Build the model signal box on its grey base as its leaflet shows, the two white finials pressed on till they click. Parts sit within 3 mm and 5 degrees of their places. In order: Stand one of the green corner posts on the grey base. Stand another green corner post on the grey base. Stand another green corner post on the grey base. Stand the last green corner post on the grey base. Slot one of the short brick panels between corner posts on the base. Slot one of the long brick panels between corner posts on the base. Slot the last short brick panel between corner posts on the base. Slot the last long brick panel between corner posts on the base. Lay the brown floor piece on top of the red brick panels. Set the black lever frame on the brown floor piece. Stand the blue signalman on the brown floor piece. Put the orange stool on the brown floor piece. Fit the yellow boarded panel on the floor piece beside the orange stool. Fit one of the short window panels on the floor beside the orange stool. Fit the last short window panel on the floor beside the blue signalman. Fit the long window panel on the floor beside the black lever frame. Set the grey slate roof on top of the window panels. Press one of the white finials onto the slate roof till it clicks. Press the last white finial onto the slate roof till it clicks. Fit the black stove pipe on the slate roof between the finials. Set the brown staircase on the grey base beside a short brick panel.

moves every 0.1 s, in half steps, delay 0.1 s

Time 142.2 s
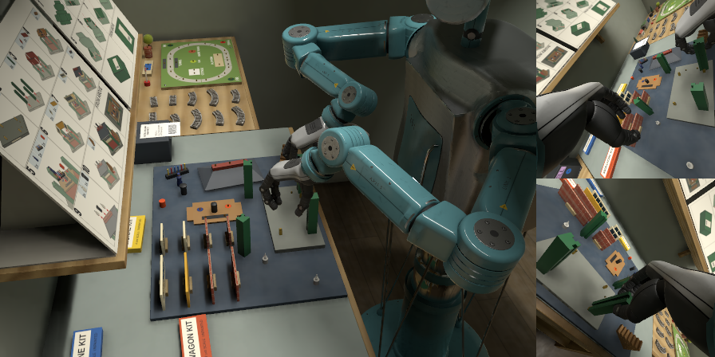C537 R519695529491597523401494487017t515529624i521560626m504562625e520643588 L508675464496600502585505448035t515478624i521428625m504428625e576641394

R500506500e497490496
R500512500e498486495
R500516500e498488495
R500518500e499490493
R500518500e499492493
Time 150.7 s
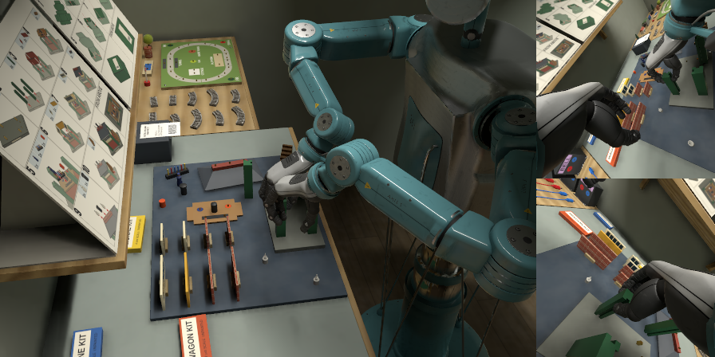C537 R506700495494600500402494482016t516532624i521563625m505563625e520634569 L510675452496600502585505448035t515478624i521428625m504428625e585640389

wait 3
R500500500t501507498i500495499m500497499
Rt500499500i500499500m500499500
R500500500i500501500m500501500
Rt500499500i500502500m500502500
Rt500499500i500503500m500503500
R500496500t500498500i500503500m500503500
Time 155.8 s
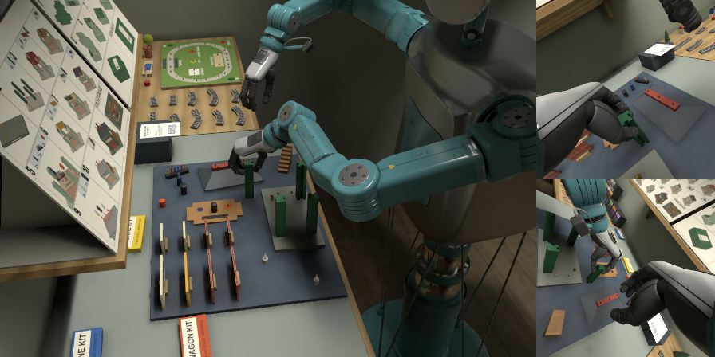C537 R492675571496600496434495425035t515522624i521571625m504572625e558628645 L485703536494596526600506503018t515471624i521438625m504438625e541659456

L501478498501506498500i499510497m501505499
L505470496500514500500
L507470495502526501500t501491498i499507498m500504499e495478470
L511474492502534501500
L512478490500536500500t501490498
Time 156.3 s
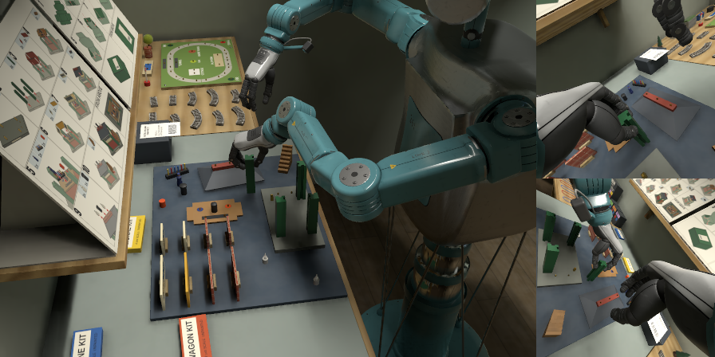C537 R492675571496600496434495425035t515522624i521571625m504572625e558628645 L487697535498596527599505489017t515470624i521438625m504439625e540655450

L513482493500538500500i500507498m500503499
L513484493500538500500
L513484493500538500500
L513484493500538500500
L513484493500538500500
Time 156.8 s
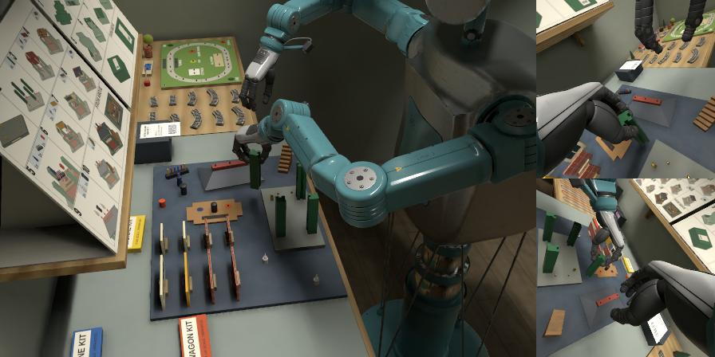C537 R492675571496600496434495425035t515522624i521571625m504572625e558628645 L490693533506596526591505459017t515470624i521438625m504439625e540653444

L512486490500538500500
L511488492500538500500
L513490493500538500500
L513490493498538499500
L513492493498538499500e498492504
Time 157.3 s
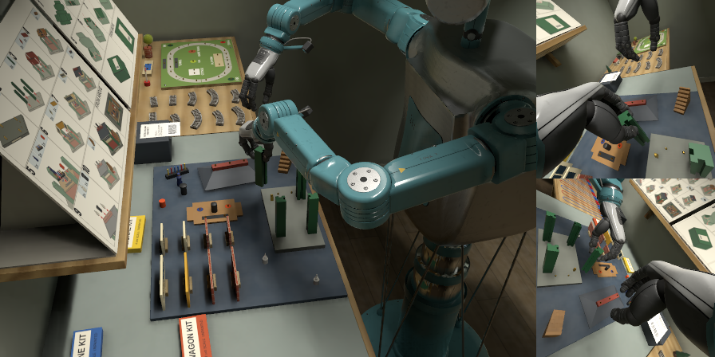C537 R492675571496600496434495425035t515522624i521571625m504572625e558628645 L494689531514596523572506430017t515470624i521438625m504439625e541651441

L513492493500538500500
L513494493500538500500
L514498494500538500500
L514502494500538500500
L513508493500538500500
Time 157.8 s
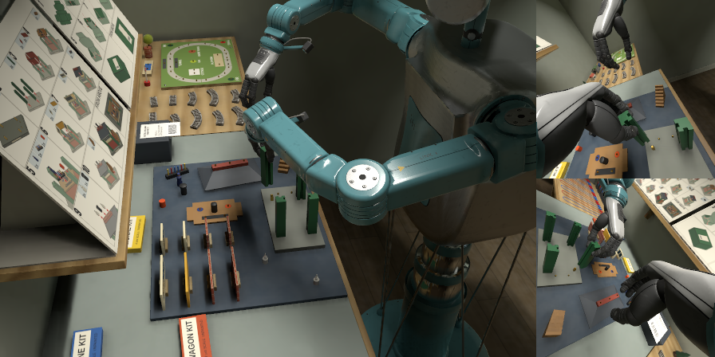C537 R492675571496600496434495425035t515522624i521571625m504572625e558628645 L498688529522596515540505409017t515470624i521438625m504439625e540651444

L512514495500536500500
L509524496500528500500t501489497i500508498
L506532497500518500500
L504530497500508500500
hold
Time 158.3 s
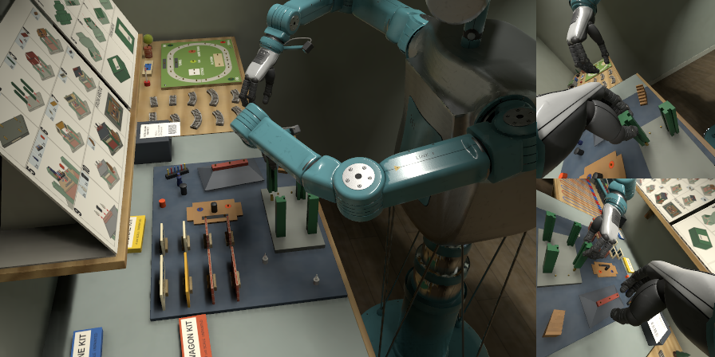C537 R492675571496600496434495425035t515522624i521571625m504572625e557628645 L501693528525596510517506402017t515470624i521438626m504439625e540655449

hold
hold
hold
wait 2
L499500502499504502500
L498502504499508502500
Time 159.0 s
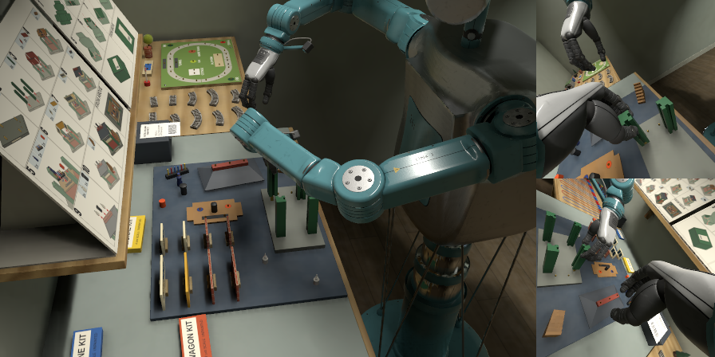C537 R492675571496600496434495425035t515522624i521571625m504572625e558628645 L501695527525596510516506401017t515470624i521438626m504439625e540655449

L498502504500508500500
L499502502500506500500
L500506500499504502500
L500512500
L500516500
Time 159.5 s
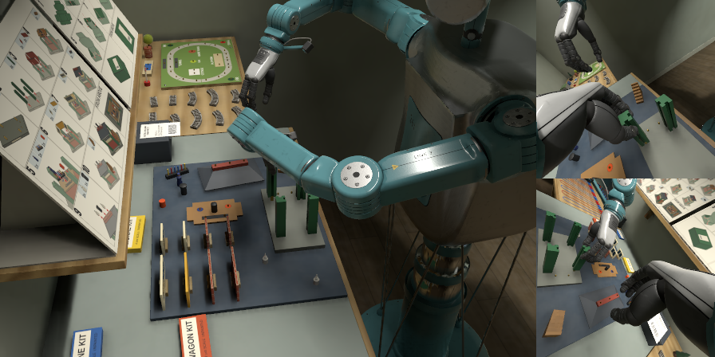C537 R492675571496600496434495425035t515522624i521571625m504572625e558628645 L500696528524597508510505401017t515470624i521438626m504439625e540655451

L500518500
L500520500
L500518500
L500510500
hold
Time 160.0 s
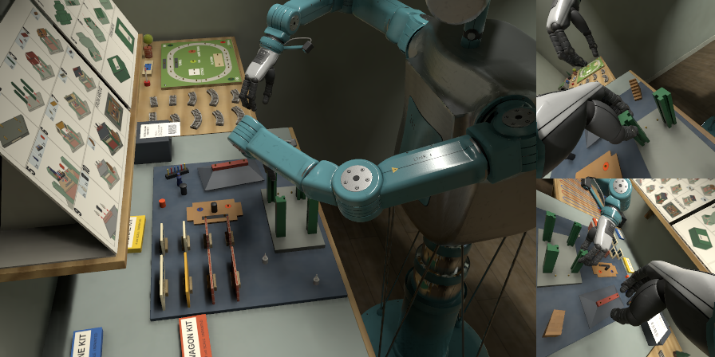C537 R492675571496600496434495425035t515522624i521571625m504572625e558628645 L500700528524597508510505401017t515470624i521438626m504439625e540657452

Lt502487496i499509497m500504498
Lt502486496
Lt502485496i499510497m500505498
L500502500
Li500510496m500504498
hold
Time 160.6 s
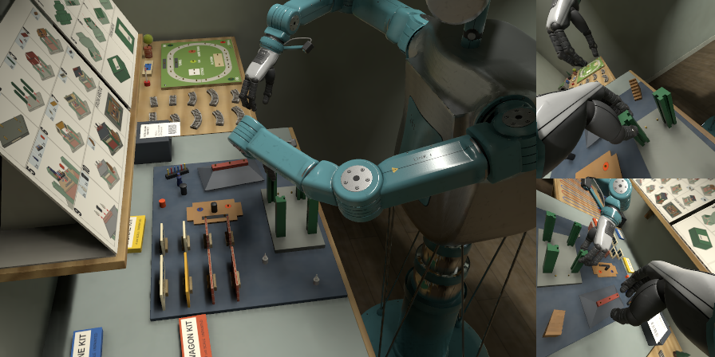C537 R492675571496600496434495425035t515522624i521571625m504572625e558628645 L500700528524597508510505401016t516470624i521438625m504439625e540657452

hold
L500500500t501492498i499505499m500502499
Lt499500500i499500500m500500501
L500498500t500501500i500499500m500499500
Lt500502500i500499500m500498500
Lt500502500i500498500m500498500
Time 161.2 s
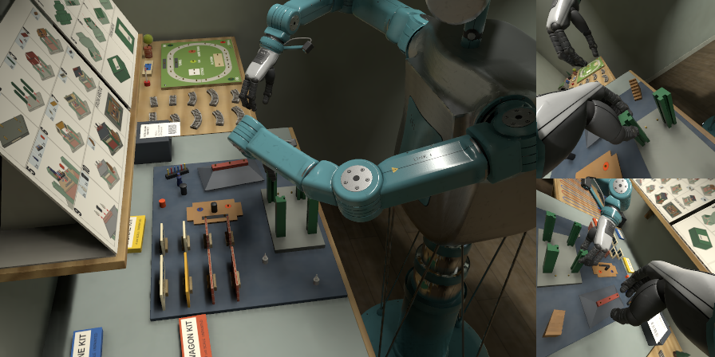C537 R492675571496600496434495425035t515522624i521571625m504572625e558628645 L500700528524597507510505401020t516472625i521437625m504438625e540657452

L500496500t500502500i500497500m500497500
L500480500t500507500i500492500m500491500
R499500497t500503500i500497500m500497500 L500460500t500505500e494474494
R492494477500506500500t500505500i500495500m500495500 L503444490500498500500e495468479
R483490455500512500500i500495500 L509438475499494502500e499472459
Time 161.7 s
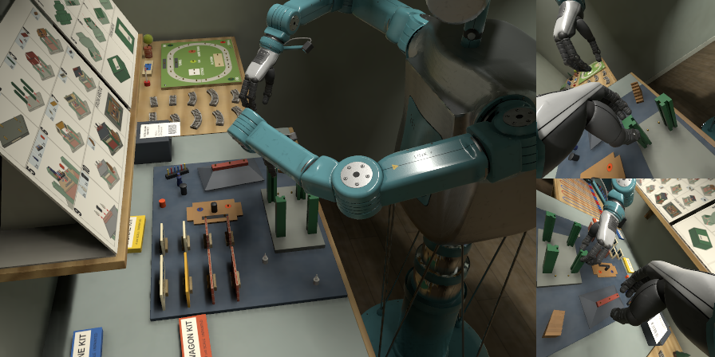C537 R492675570496600496433495426032t516523624i521570625m504571625e557628645 L500694528524597508511505401034t515478624i521429625m504429625e540655451

R472500429500518500500t500504500i500496500m500495500 L521448443499486506500e513482416
R465514407500522500500t500501500i500498500m500499500 L532460413500478509500
R462524396500526500500t500506499i500495499m500498499 L539472396499472511500
R462528396499526502500t499500500i500499500m500499500 L543482394496472512500
R462534401498526504500t500506499i500496499m500497500 L543490396496472512500
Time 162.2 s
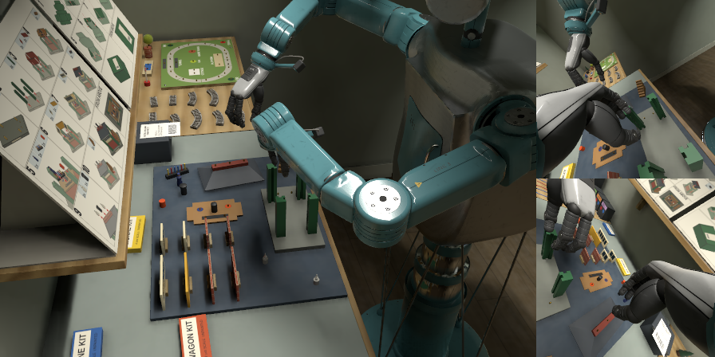C537 R484678548496600497421495439021t516529624i521564625m505566625e541624631 L507683508515598510528505404035t515478624i521428625m504428625e546650428

R462536401498526504500t500499500i500502500m500499500e432506401 L543494396495472509500e578486394
R462536401499526502500e441508394 L543498394495472509500
R462538401499526502500e448518389 L541502393494472511500
R462542401499526502500e458528387 L542510395493474510500
R463546403499524502500e467534383 L539516401493474510500
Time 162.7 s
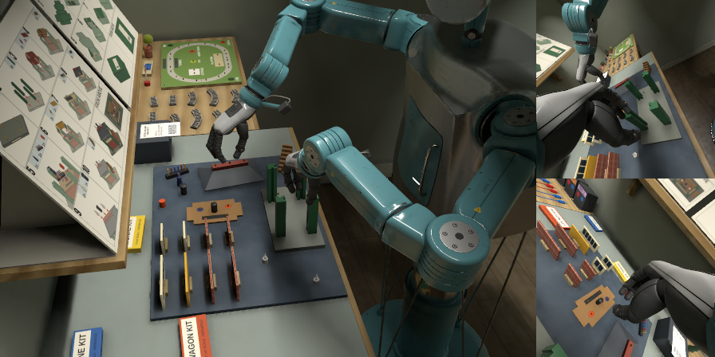C537 R473689520495600498408494462021t515529624i521565625m505564625e522628599 L519683478501600507553505416035t515478624i521428625m504428625e573647396

R463544403499524502500e479532381 L528522426494480506500
R464548406499524502500e489538375 L518528453496488503500
R464554409499524502500e502544372 L507522479
R467558417501522503500e513550376
R475554440501516503500
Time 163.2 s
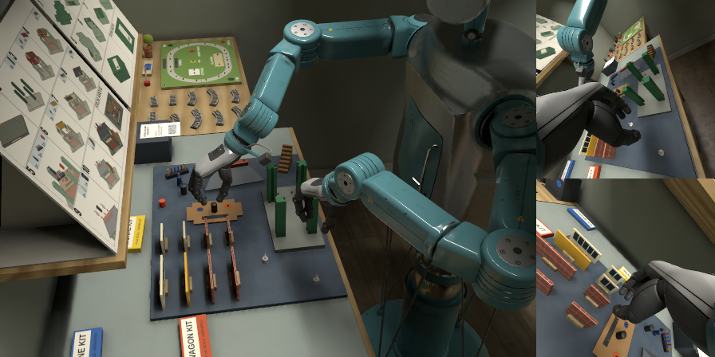C537 R464702495494600499402493482021t515529624i521565625m505564625e520638566 L523688466497600504562505421035t515478624i521428625m504428625e585646390

R486546466499510502500
R493528487
R496510498499502502500
hold
hold
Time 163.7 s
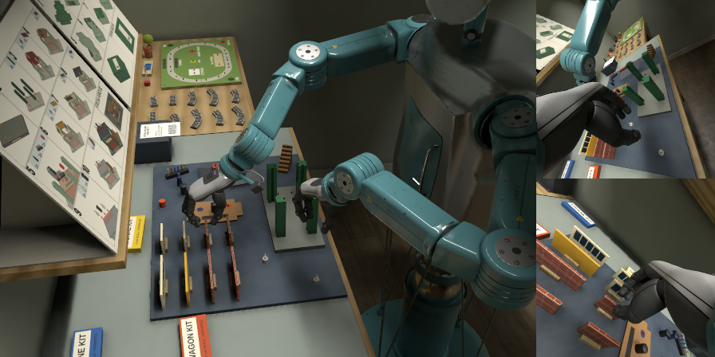C537 R462708490493600499401492487021t515529624i521565625m505564625e522643558 L523688466497600504562505421035t515478624i521428625m504428625e585646390

R499522502500498500500e504524502
R498542504t500501500i500499500m500498500e506542501
R500538504500498500500t500503500i500496500m500496500e506538501
R499516502e504520502
R500504500t500503500i500496500m500496500e502508501
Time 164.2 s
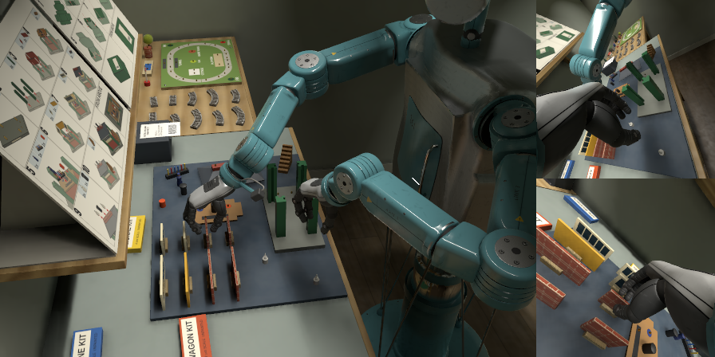C537 R462714491493600499401492485017t516530624i521563625m505562625e523649558 L523688466497600504562505421035t515478624i521428625m504428625e585646390

Rt500503500i500496500m500496500
Ri500496500m500496500
Rt499503500i500496500m500496500
Rt499503500i500496500m500496500
Ri500496500m500496500
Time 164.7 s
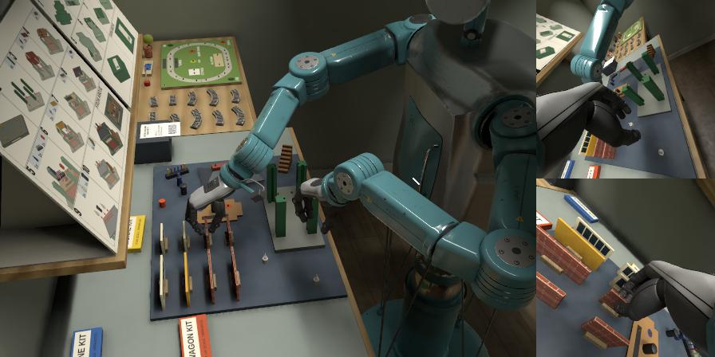C537 R462714491492600499401492485008t515534624i521557625m505556625e524650558 L523688466497600504562505421035t515478624i521428625m504428625e585646390

Rt500503500i500496500m500496500
R500496500t500503500i500495500m500496500
R502476501t501500500i500499500m499500500
R503454504500498500500t501506498i500497498m500499499
R514440512500486500500t501513496i500494497m500497498
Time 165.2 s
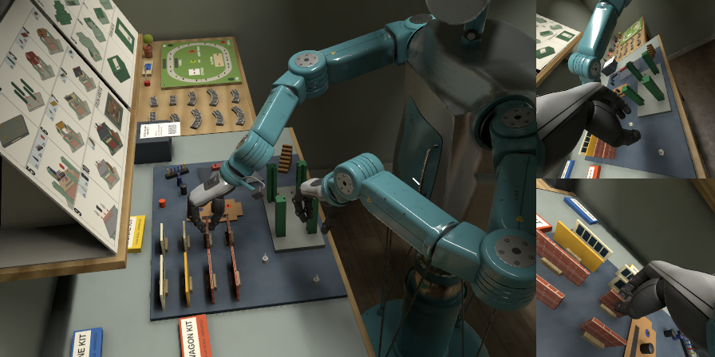C537 R462711491492600499401492485004t515535624i521553626m504553626e523649559 L523688466497600504562505421035t515478624i521428625m504428625e585646390

R526436523500474500500t501516494i500492496m500496497
R534442529500466500500t501514495m500495497
R540454532501464498500t501514495i499491496m500494497
R541462533501462498500
R541464533500460500500
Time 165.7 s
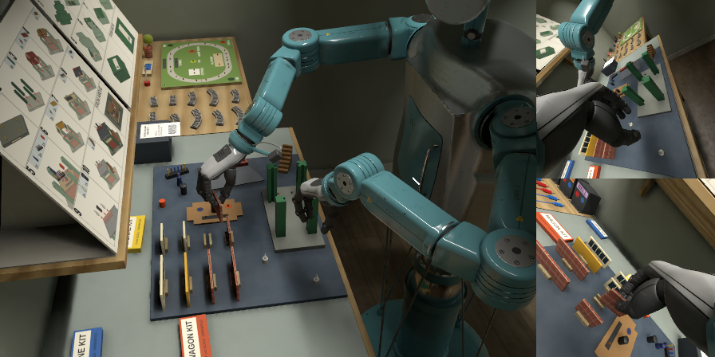C537 R470697497493600497409492460001t515538624i521553625m504553625e519641576 L523688466497600504562505421035t515478624i521428625m504428625e585646390

R541468533500460500500
R541472533501462498500
R540474532501462498500
R540476532501462498500
R541476533499462497500
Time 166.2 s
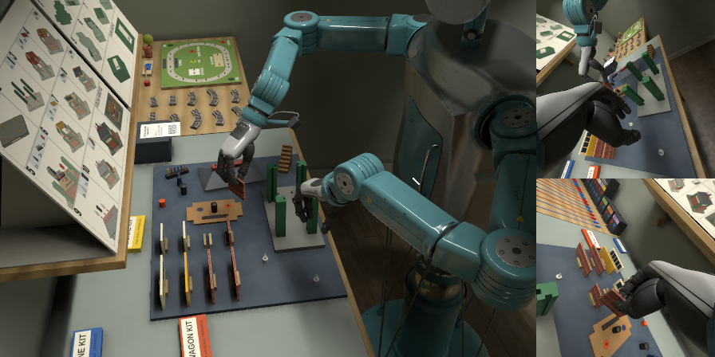C537 R481689506494600495428492431001t515537624i521553625m504553625e521637594 L523688466497600504562505421035t515478624i521428625m504428625e585646390

R541476533498462499500
R540480532500462500500
R540482532501462498500
R540482532501460498500
R540482535500460500500
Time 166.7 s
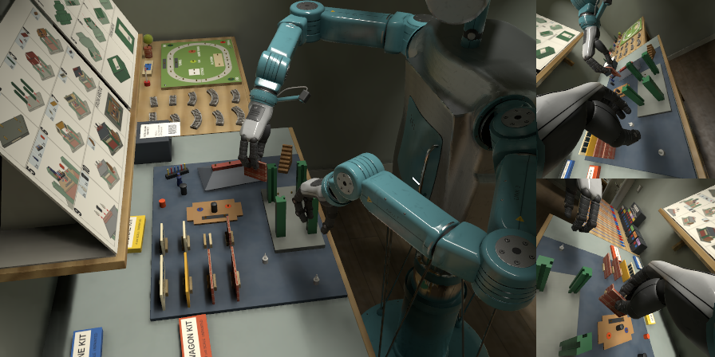C537 R492683515496600493456492410001t515537624i521553625m504553625e525634608 L523688466497600504562505421035t515478624i521428625m504428625e585646390

R541484533500462500500
R540488532501462498500
R540492532501462498500
R540494532500462500500e516502526
R540498532500462500500
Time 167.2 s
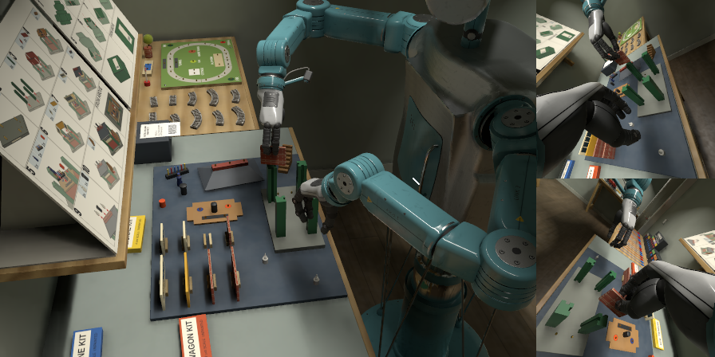C537 R503680523499600492490492401001t515537624i521553625m504553625e529635617 L523688466497600504562505421035t515478624i521428625m504428625e585646390

R536502530500464500500
R526516523501474498500
R518526514501484498500 L500500500
R508518506501492498500
hold
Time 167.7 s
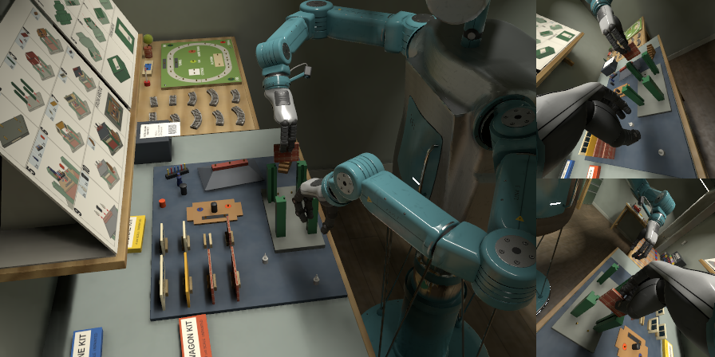C537 R510683529502600492514492401001t515537624i521553625m504553625e532638622 L523688466497600504562505421035t515478624i521428625m504428625e585646390

R500500500
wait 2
R499500497501498503500
R500502496501494503500t500513495
R500502496501494503500
R500502496501494503500
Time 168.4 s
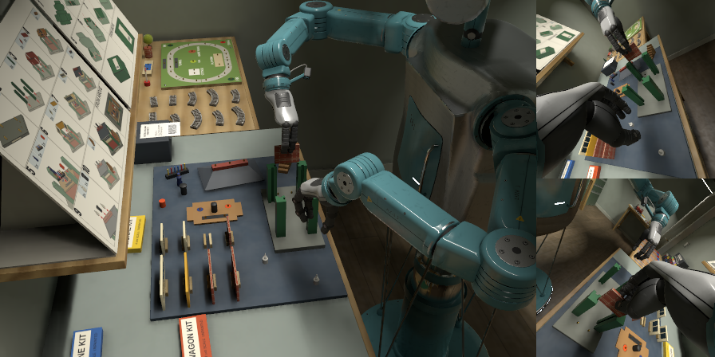C537 R510683529501600492517492402001t515537624i521553625m504553625e532639621 L523688466497600504562505421035t515478624i521428625m504428625e585646390

R499508497
R500512500
R500516500
R500514500
R500508500
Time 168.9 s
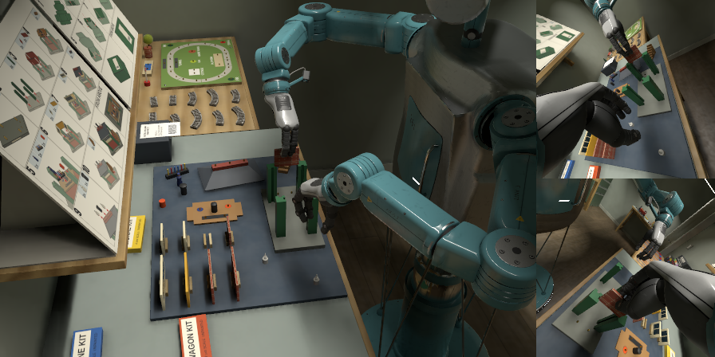C537 R510685529500600493519493402001t515537623i521553625m504553625e531640620 L523688466497600504562505421035t515478624i521428625m504428625e585646390

R500502500
hold
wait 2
R500524500499502502500
R500550500
R502566501e503524499
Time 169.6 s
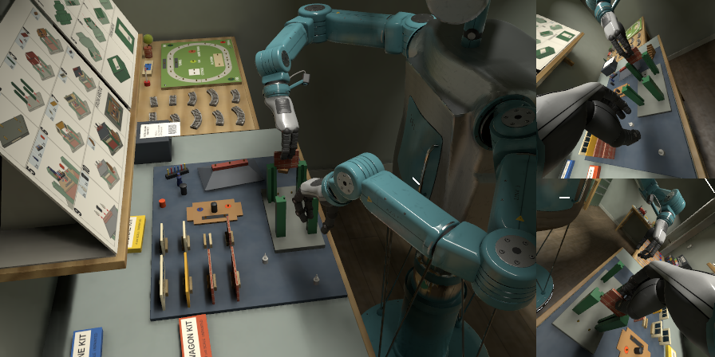C537 R510690529499600493518493402001t515537623i521553625m504553625e532643620 L523688466497600504562505421035t515478624i521428625m504428625e585646390

R500570500e500524496
R500572500
R500570500
R500558500
R500540500
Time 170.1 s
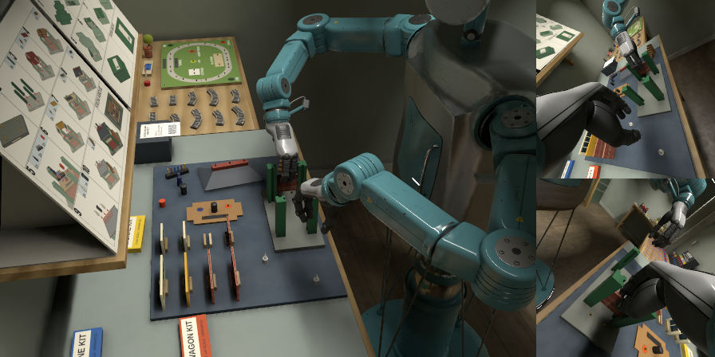C537 R510707528499600492518493402001t515537623i521553625m504553625e532649619 L523688466497600504562505421035t515478624i521428625m504428625e585646390

R500520500
hold
hold
hold
hold
R500502500t500507498i499496499m501497499 L486494497499492502500t500494500i500505500m500505500
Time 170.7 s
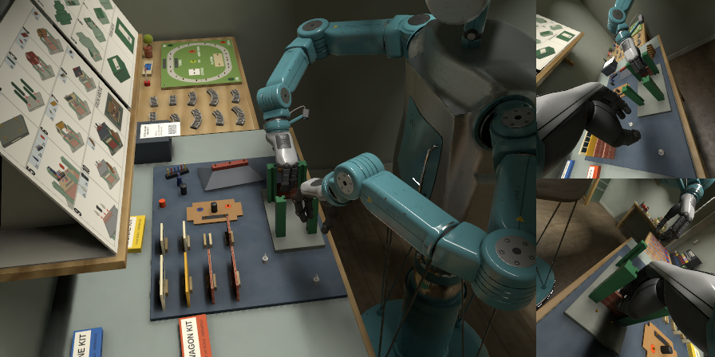C537 R510711528499600492518493402000t515537623i521553624m504553625e532651619 L523688466497600504562505421035t515478624i521428625m504428625e585646390

R500500500t500501500i500499500m500499500 L469490495499482502500
Rt500499500i500501500m500501500 L451494494500474500500i500505500m500505500
R500498500t500498500i500502500m500502500 L440504493502468501500t500499500i500501500m500501500
R502482501t500498500i500502500m500503500 L432512491502464501500t500494499i500504499m500502500
R502460501t500498500i500503500m500503500 L432516491500462500500t500498500i500502500m500501500
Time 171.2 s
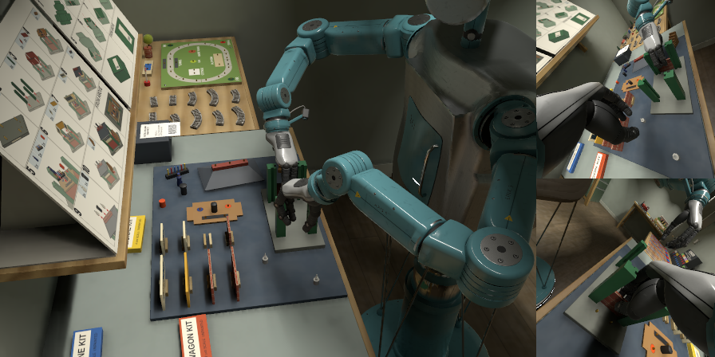C537 R510711528499600492518493402005t515535624i521555625m504555625e532651619 L512687465496600504577505436024t516473624i521433625m504433625e580647392

R498432504500502500500t500497500i500504500m500504500 L434518492499462502500t500493498i500505499m500503499
R497412510500506500500t500498500m500505500e502452517 L435520491499464502500t499500500i500501500m500501500
R499404524500512500500t500493500i500509500m500509500 L433522490499464502500t499502500i500499500
R501410541501520498500m500508500 L432522491499464502500
R499432558501530498500 L434524492499464502500
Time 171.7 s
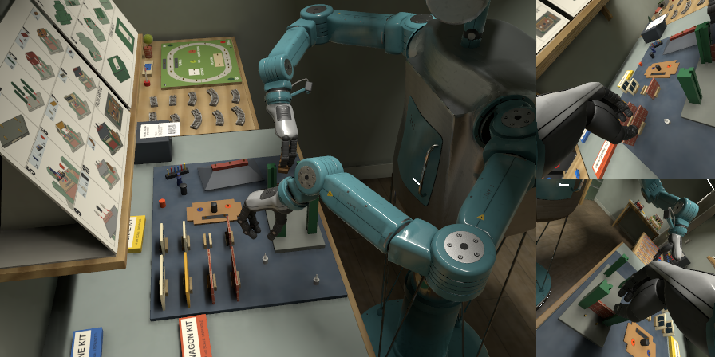C537 R510691532498600493512493401017t515530624i521562625m504563625e533642623 L494693462495600502594505465019t515470624i521436625m504435625e570651399

R498454569501534498500 L434526492499464502500
R497476571502536496500 L434530492499462502500e461514540
R497492571502536496500i500501500 L434532492499462502500e460512542
R497506571501536498500 L432532491500464504500
R498516569501534498500 L437536491499466502500
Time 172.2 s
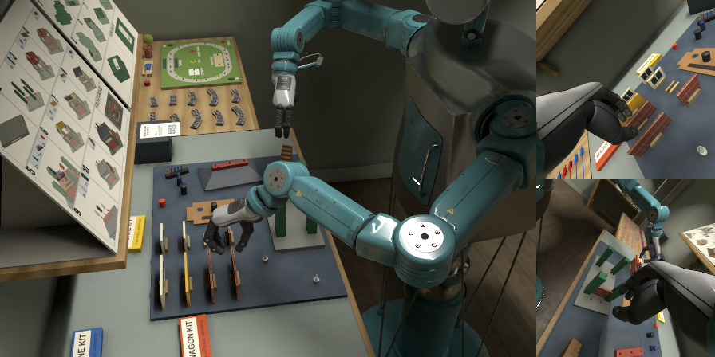C537 R509682550498600494480494402025t515527624i521566625m504567625e547636637 L476700460494600500600506498021t515471624i521435625m504435625e560655409

R500524552503526499500 L454538494499474502500
R498528533503516499500 L471536496499484502500
R499520515501508498500 L486524497
hold
hold
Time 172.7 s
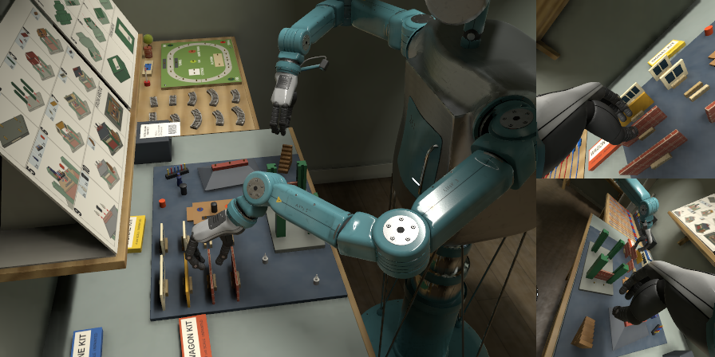C537 R509688560498600496463495407025t515527624i521567625m504567625e557637645 L467708458493600499599507515021t515471624i521435625m504435625e554659419

hold
hold
L499522502
L499542502t500498500i500502500m500503500
L499536502t500496500i500504500m500505500
L498516499
